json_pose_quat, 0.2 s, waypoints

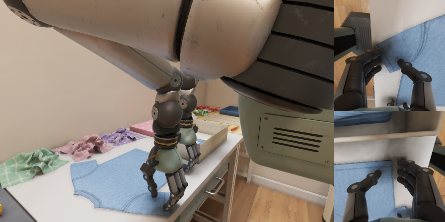R 366 -131 23, 0 -1 -100, -100 -1 0, 35, tips 0 -27 145, 23 26 146, 0 26 146, -23 26 146. L 313 77 24, 0 1 -100, 100 0 0, 35, tips 0 28 145, 23 -25 147, 0 -25 147, -23 -25 147. Base. Camera 66 456 352, 54 -82 -19, -83 -55 5
{"right": {"position": [0.366, -0.131, 0.023], "rotation": [0.004, 0.710, -0.704, 0.004], "gripper": 0.035, "thumb": [0.000, -0.027, 0.145], "index": [0.023, 0.026, 0.146], "middle": [0.000, 0.026, 0.146], "ring": [-0.023, 0.026, 0.146]}, "left": {"position": [0.313, 0.077, 0.024], "rotation": [0.003, -0.707, -0.708, -0.002], "gripper": 0.035, "thumb": [0.000, 0.028, 0.145], "index": [0.023, -0.025, 0.147], "middle": [0.000, -0.025, 0.147], "ring": [-0.023, -0.025, 0.147]}, "base": [0.000, 0.000, 0.000]}

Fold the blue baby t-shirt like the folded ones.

{"right": {"position": [0.366, -0.130, 0.018], "rotation": [0.001, 0.710, -0.704, 0.003], "gripper": 0.036, "thumb": [0.000, -0.028, 0.145]}, "left": {"position": [0.313, 0.077, 0.019], "gripper": 0.036, "index": [0.023, -0.026, 0.147], "middle": [0.000, -0.026, 0.147], "ring": [-0.023, -0.026, 0.147]}, "base": [0.000, 0.000, -0.001]}
